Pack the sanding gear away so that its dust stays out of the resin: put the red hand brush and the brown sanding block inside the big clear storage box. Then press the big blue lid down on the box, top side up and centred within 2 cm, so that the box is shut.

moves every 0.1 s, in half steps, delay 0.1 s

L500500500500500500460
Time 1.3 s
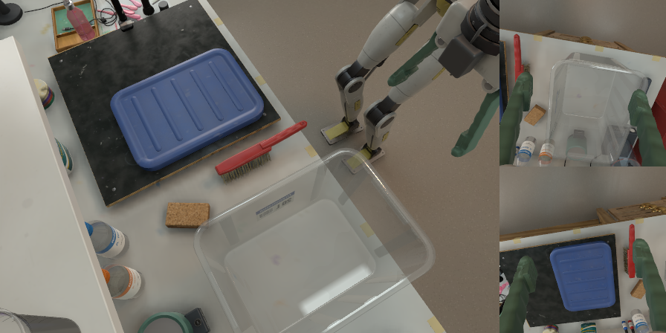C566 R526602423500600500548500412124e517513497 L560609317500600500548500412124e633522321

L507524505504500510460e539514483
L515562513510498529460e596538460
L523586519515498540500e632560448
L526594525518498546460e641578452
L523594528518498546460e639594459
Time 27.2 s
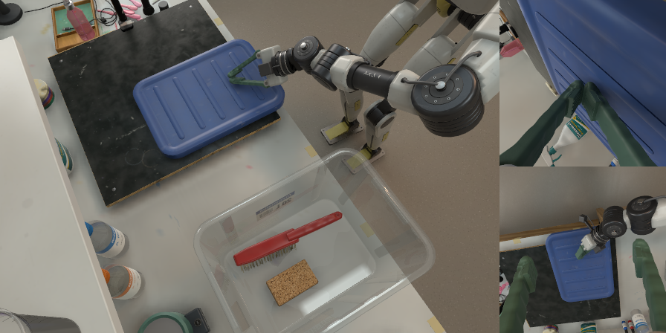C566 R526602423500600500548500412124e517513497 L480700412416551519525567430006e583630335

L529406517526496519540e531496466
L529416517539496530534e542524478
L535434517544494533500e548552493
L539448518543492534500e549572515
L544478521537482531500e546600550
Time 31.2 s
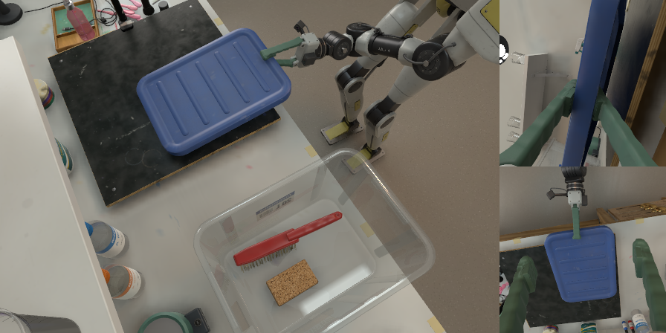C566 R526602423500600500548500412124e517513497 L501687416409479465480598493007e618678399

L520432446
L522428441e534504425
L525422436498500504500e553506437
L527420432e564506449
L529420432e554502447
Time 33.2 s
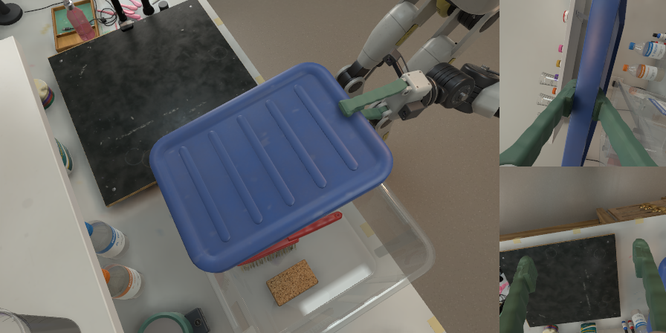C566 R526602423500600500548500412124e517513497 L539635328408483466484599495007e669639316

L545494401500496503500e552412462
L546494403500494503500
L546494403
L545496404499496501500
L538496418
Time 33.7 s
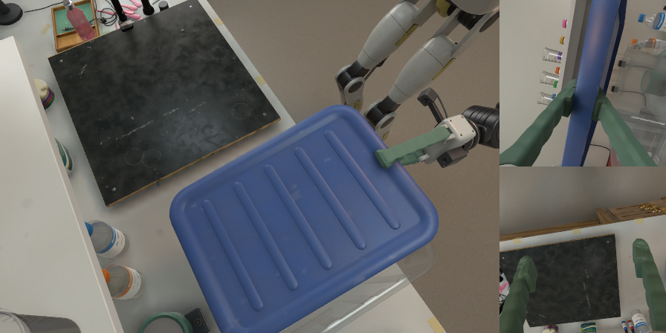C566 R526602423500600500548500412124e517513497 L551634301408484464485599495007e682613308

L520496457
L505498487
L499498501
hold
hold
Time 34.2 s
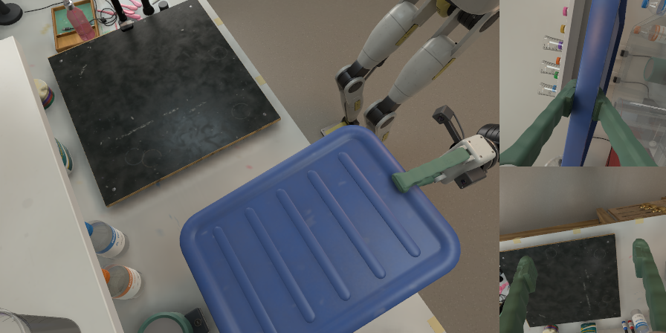C566 R526602423500600500548500412124e517513497 L553634298409484463485599495007e684609307

L500520500496502504500
L499542499
L500548497
L501538499498500504500
L508524506
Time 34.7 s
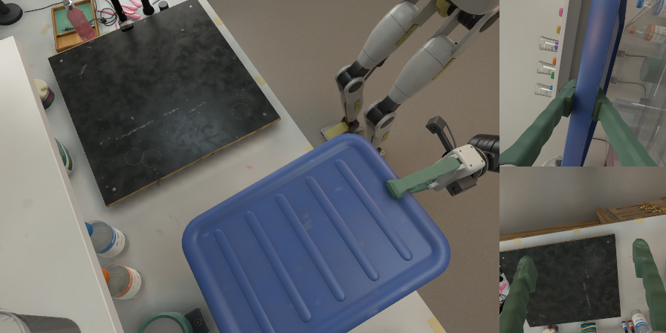C566 R526602423500600500548500412124e517513497 L553644297408481465483598493007e682617309

L515514510
L514514509498498504500
L508518506500500500535
L501512501505504487500
L500506500511506474500
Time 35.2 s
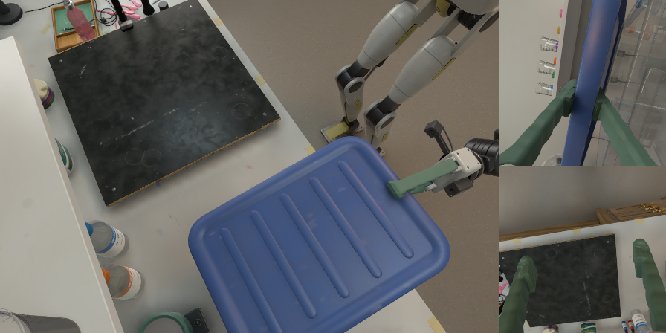C566 R526602423500600500548500412124e517513497 L555648299408483465485599493016e683617309

L499498501512508469500
L500498503511508468500
L500498503511508468500
L501498501511508468500
L506500503510508472500
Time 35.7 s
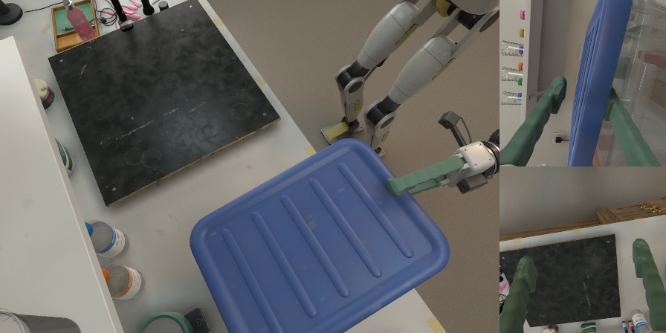C566 R526602423500600500548500412124e517513497 L555647299406517472516599504043e688593306

L512502508507510475500
L514502509505510476500
L517504509505510479500
L524504514505510485500e517452512
L535504520502510490500
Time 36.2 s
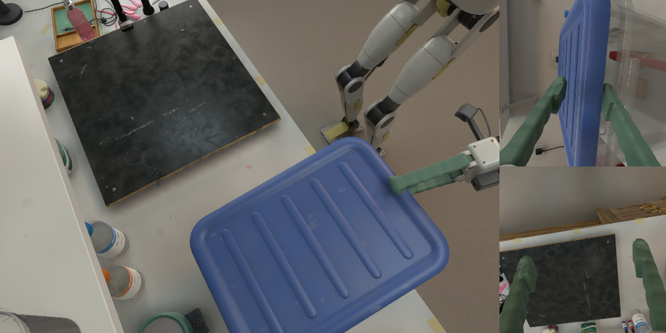C566 R526602423500600500548500412124e517513497 L559648302408534480533594507043e692577308

L540502523500510494500
L537502520502508496500
L522504512502506496500
hold
hold
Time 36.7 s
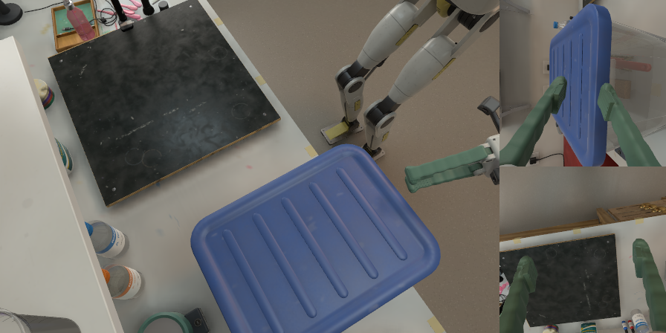C566 R526602423500600500548500412124e517513497 L567649306408538486537593505042e694569310

hold
L479472492500512497460
L458450481499524493460
L444466472498528489460
L438494468498530489500
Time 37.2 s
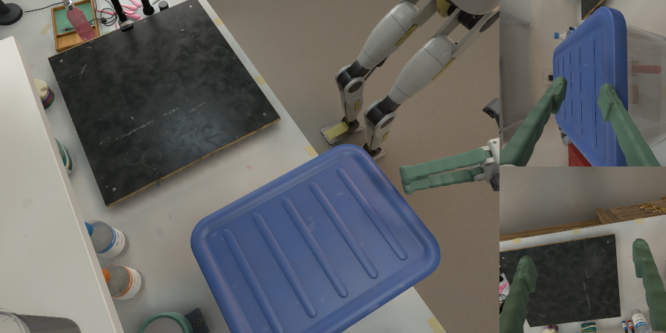C566 R526602423500600500548500412124e517513497 L557643302410543501543590497028e693568310

L436506464499530490466
L442508464499528490500
L446508468499524490500
L450508473497520491500
L450508473497520491500
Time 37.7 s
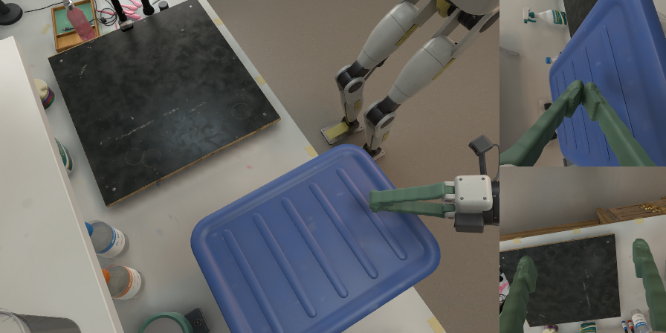C566 R526602423500600500548500412124e517513497 L543644293415549520547587486000e681597303

L447512473499520493500e396586485
L443518471500516494500e386568489
L442522469500514494500e379548493
L450522475500512494500e393522496
L472524488499506496500
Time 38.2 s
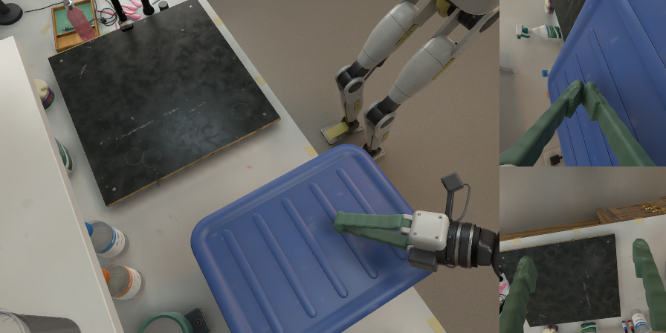C566 R526602423500600500548500412124e517513497 L528649285422552534548586479000e651613300

L493528495
L503532500
L504530499
L500526497
L499524499
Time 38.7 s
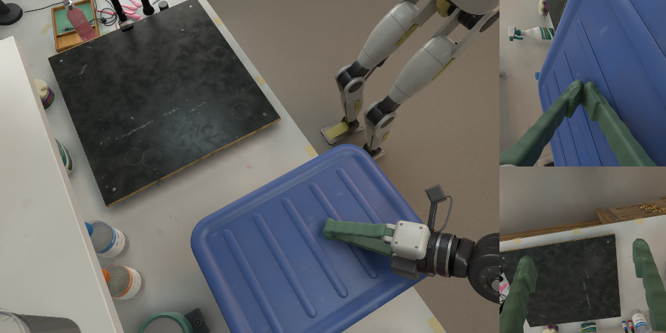C566 R526602423500600500548500412124e517513497 L527655285422552534548585478000e648615301

L499528499
L499534499
hold
hold
L500506500
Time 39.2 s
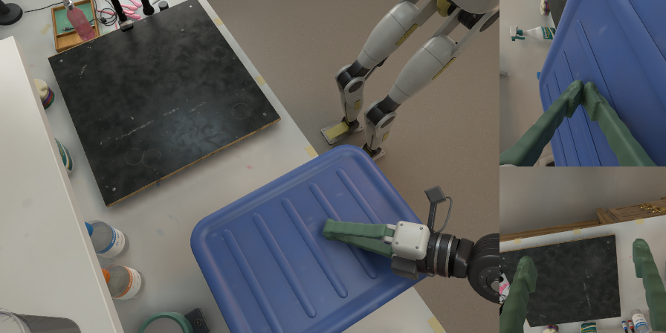C566 R527602424500600500548500412124e517513497 L527655285421551534547586478000e648616301

L501474499500500494540
L509436495500500497540
L525408488499500501540
L549412485500500500540
L566430474500500500540
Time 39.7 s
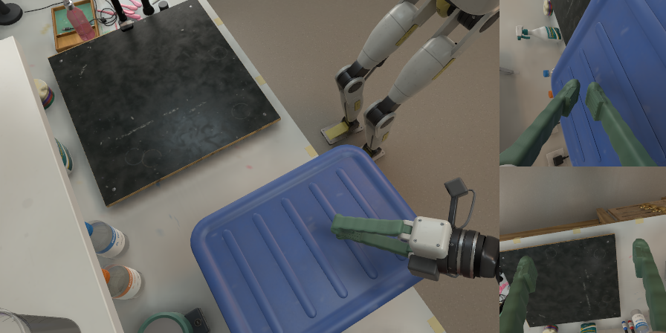C566 R526602423500600500548500412124e517513497 L533639283422553533549585478023e652608299

L573442467500500500538
L575446466e554446496
L575444466e552438498
L573446470e543446499
L547468483e523472501
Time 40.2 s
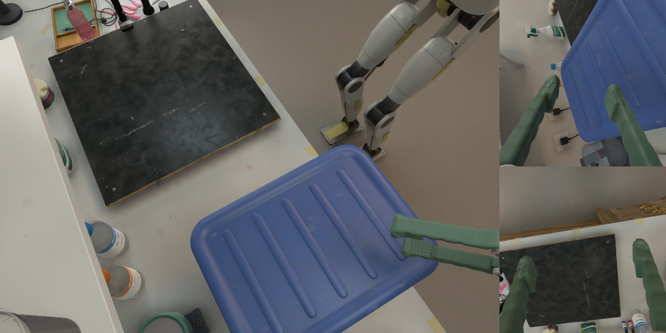C566 R526602423500600500548500412124e517513497 L553624274422553533549585478061e666595299

Le504490499
hold
L496502498
hold
hold
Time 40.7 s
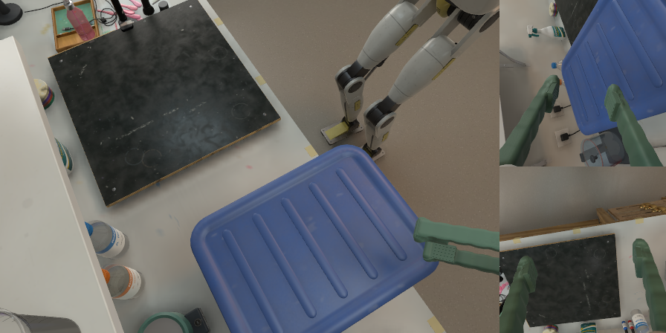C566 R526602423500600500548500412124e517513497 L555622273422553533549585478061e667593299

hold
L499500501
hold
L500500500
hold
